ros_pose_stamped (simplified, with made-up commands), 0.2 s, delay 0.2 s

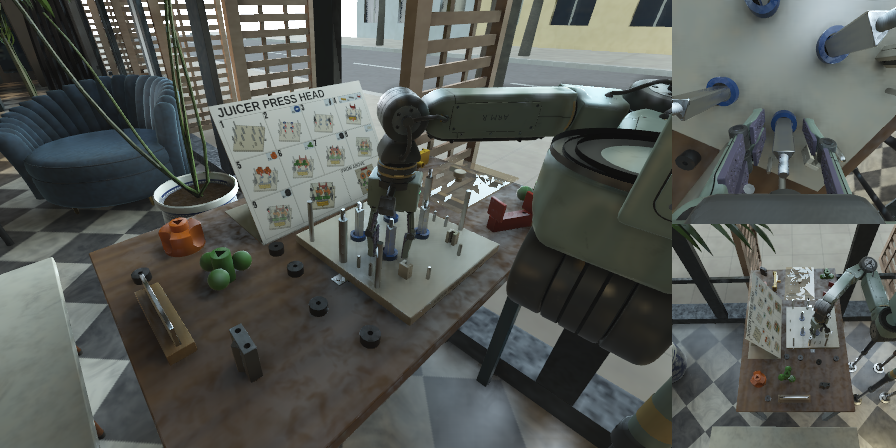R 527 -97 45, 0 0 -100, -86 -50 0, 48. Base. Camera 211 308 422, 64 -55 -54, -66 -75 -1
pose: {position: {x: 0.5274, y: -0.0972, z: 0.0453}, orientation: {x: 0.867, y: -0.499, z: 0.000, w: 0.000}}
gripper: {position: 0.0483}
base: {forward: 0.0000, left: 0.0000, turn_left: 0.000}

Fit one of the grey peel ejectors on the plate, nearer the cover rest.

pose: {position: {x: 0.5260, y: -0.0759, z: 0.1179}, orientation: {x: 0.827, y: -0.562, z: 0.001, w: 0.000}}
base: {forward: 0.0001, left: -0.0001, turn_left: 0.000}
